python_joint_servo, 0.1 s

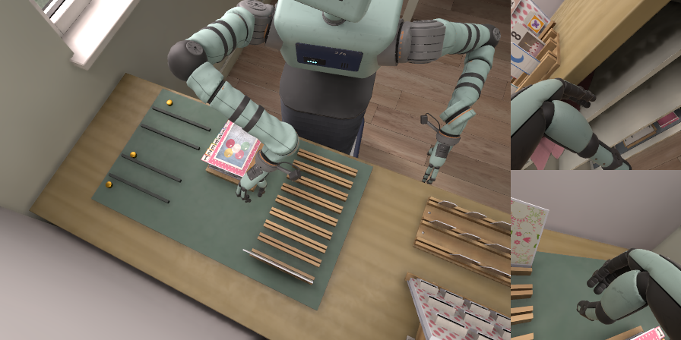R joints 131 46 -110 108 -138 101 -66, 575 -110 913, 24 6 -97, 60 -79 10, 20, tips 13 24 104, 17 57 105, 3 57 105. L joints -35 43 22 143 58 -66 35, 287 384 720, -1 0 -100, -100 0 1, 81, tips 13 10 103, 18 -89 104, 3 -90 105. Torso joints 139. Base. Camera 833 64 1832, -33 -19 -92, -27 96 -10
right.servo_j([2.279, 0.800, -1.917, 1.879, -2.402, 1.769, -1.156])
right.gripper.move(0.020)
right.move_thumb(0.013, 0.024, 0.104)
right.move_index(0.017, 0.057, 0.105)
right.move_middle(0.003, 0.057, 0.105)
left.servo_j([-0.610, 0.758, 0.391, 2.494, 1.014, -1.153, 0.612])
left.gripper.move(0.081)
left.move_thumb(0.013, 0.010, 0.103)
left.move_index(0.018, -0.089, 0.104)
left.move_middle(0.003, -0.090, 0.105)
torso.move(0.139)
base.move(0.000, 0.000, 0.000)

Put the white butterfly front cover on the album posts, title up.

right.servo_j([2.262, 0.795, -1.905, 1.738, -2.368, 1.627, -1.369])
right.gripper.move(0.023)
right.move_thumb(0.013, 0.022, 0.105)
right.move_index(0.017, 0.058, 0.105)
